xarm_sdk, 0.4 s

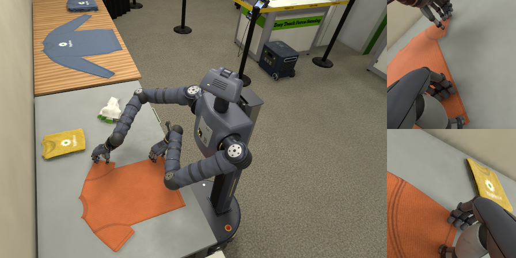R 621 -244 816, 1 0 -100, 86 -52 1, 40, tips 15 20 124, 21 74 126, 4 75 125, -12 76 122, -28 77 109. L 309 -167 816, 0 0 -100, -100 2 0, 40, tips 15 -20 124, 21 -74 125, 4 -75 125, -12 -75 122, -27 -77 109. Base. Camera 624 785 2026, -35 -63 -69, -91 42 8
right.set_servo_cartesian([621.4, -244.3, 815.8, 179.6, -0.2, 58.9])
right.set_gripper_position(353)
right.move_thumb(15.0, 19.7, 124.2)
right.move_index(21.0, 74.3, 125.5)
right.move_middle(3.9, 74.9, 125.2)
right.move_ring(-12.2, 75.5, 121.6)
right.move_little(-27.5, 77.3, 109.3)
left.set_servo_cartesian([309.4, -167.0, 816.4, -179.8, -0.1, -91.1])
left.set_gripper_position(354)
left.move_thumb(15.3, -19.7, 124.1)
left.move_index(20.8, -74.4, 125.0)
left.move_middle(4.3, -74.9, 125.0)
left.move_ring(-12.2, -74.7, 121.6)
left.move_little(-27.5, -76.8, 109.0)
base.move(0.0, 0.0, 0.0)

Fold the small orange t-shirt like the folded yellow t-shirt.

right.set_servo_cartesian([620.8, -244.0, 810.8, 180.0, 0.0, 58.9])
right.set_gripper_position(322)
right.move_thumb(15.3, 23.1, 124.4)
right.move_index(21.0, 72.5, 125.6)
right.move_middle(3.9, 72.9, 125.7)
right.move_ring(-12.2, 70.0, 121.6)
right.move_little(-27.6, 71.8, 109.3)
left.set_servo_cartesian([310.5, -167.3, 814.0, -179.8, -0.1, -91.1])
left.set_gripper_position(301)
left.move_thumb(15.2, -24.3, 123.6)
left.move_index(20.8, -71.4, 125.0)
left.move_middle(4.3, -72.6, 125.0)
left.move_ring(-12.2, -71.2, 121.6)
left.move_little(-27.5, -73.3, 109.0)
